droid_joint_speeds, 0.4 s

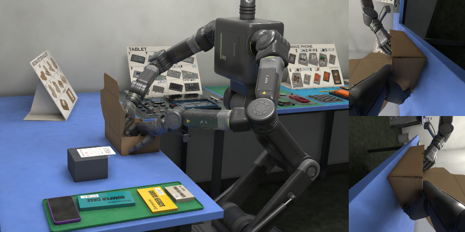R joints 50 45 -77 98 42 -19 -38, 525 -113 23, 71 2 -70, 2 100 5, 5, tips 12 40 123, 21 59 125, 5 60 125, -12 61 121, -28 62 109. L joints 39 43 -60 97 55 -26 -60, 527 117 24, 71 -3 -71, -1 100 -5, 5, tips 12 -39 123, 21 -58 125, 4 -60 124, -12 -60 122, -27 -60 109. Torso joints 283. Base. Camera 1020 1662 623, -38 -88 -28, -92 38 4

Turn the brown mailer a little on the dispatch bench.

[0.00, -0.02, 0.01, 0.00, -0.01, -0.02, 0.01, 1.00, 0.000, 0.000, 0.000, 0.000, 0.000, 0.000, 0.000, 0.000, 0.000, 0.000, 0.000, 0.000, 0.000, 0.000, 0.000, 0.01, 0.01, -0.01, -0.01, 0.05, 0.02, -0.03, 0.99, -0.004, -0.003, 0.000, 0.000, 0.000, 0.000, 0.000, 0.000, 0.000, 0.000, 0.000, 0.000, 0.000, 0.000, 0.000, 0.000, 0.019, 0.050, -0.101]
